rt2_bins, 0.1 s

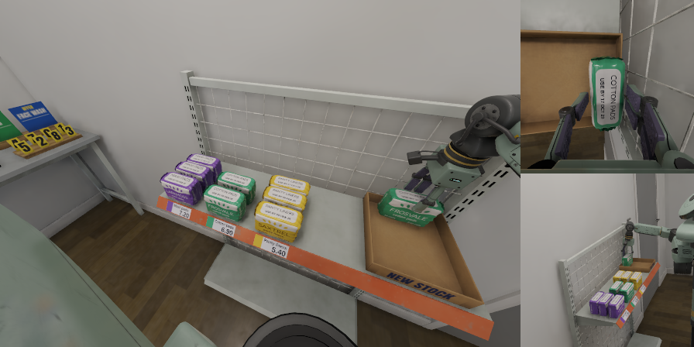R 727 -171 98, 16 2 -99, 98 12 16, 61. Base. Camera 229 42 457, 66 38 -65, 50 -87 0

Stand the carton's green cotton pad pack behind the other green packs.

0 128 128 123 128 128 128 126 128 128 128
